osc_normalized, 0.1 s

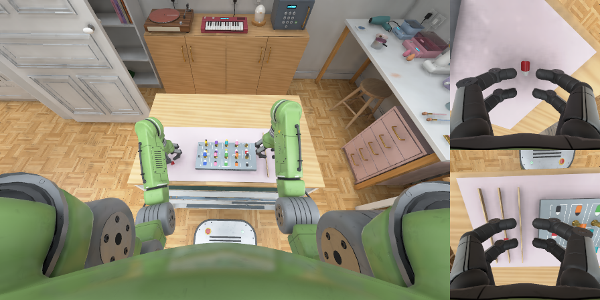R 436 -186 111, -8 0 -100, 0 100 0, 23, tips 19 -20 131, 18 19 130, -18 20 131, -18 -19 130. L 441 283 35, 3 1 -100, -53 85 0, 27, tips 18 23 131, 18 -20 131, -18 -21 130, -18 21 130. Base. Camera 98 2 755, 48 1 -87, 2 -100 0

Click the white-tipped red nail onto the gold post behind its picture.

[0.000, 0.000, 0.000, 0.000, 0.000, 0.000, 0.64, 0.000, 0.000, 0.000, 0.000, 0.000, 0.000, 0.000, 0.000, 0.000, 0.000, 0.000, 0.000, 0.000, 0.000, 0.000, 0.000, 0.000, 0.000, 0.62, 0.000, 0.000, 0.000, 0.000, 0.000, 0.000, 0.000, 0.000, 0.000, 0.000, 0.000, 0.000, 0.000, 0.000, 0.000]
